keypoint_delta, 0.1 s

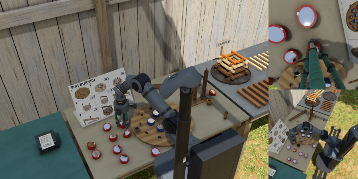R -136 1391 1395, -1 100 0, -69 0 72, 52. Base. Camera 1409, -3 62 79, 100 4 0

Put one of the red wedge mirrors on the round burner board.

R500477500496500504504500496 B500500500
